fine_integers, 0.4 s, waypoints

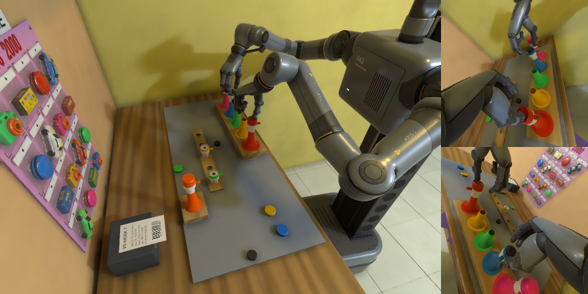R 517 -287 166, 1 1 -100, 76 64 1, 33, tips 17 22 124, 26 72 124, 6 72 125, -13 40 67. L 504 -72 179, 1 -1 -100, -64 77 -2, 41, tips 16 -18 123, 26 -75 124, 6 -76 125, -13 -40 66. Base. Camera 702 615 626, -10 -75 -65, -99 16 -3
51692,-28681,16617,13214,28422,199,3342,1708,2213,12360,2583,7220,12439,560,7192,12474,-1309,4010,6660,50434,-7179,17929,-10647,29465,-214,4118,1632,-1771,12347,2610,-7506,12444,560,-7572,12483,-1312,-4036,6624,0,0,0

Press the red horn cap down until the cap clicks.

51690,-28672,16620,13213,28424,203,3343,1722,2224,12362,2598,7203,12459,560,7183,12477,-1328,4005,6607,50946,-7598,16534,-10636,29436,-301,4105,1643,-1757,12349,2581,-7498,12444,560,-7579,12479,-1321,-4035,6636,-6,0,1
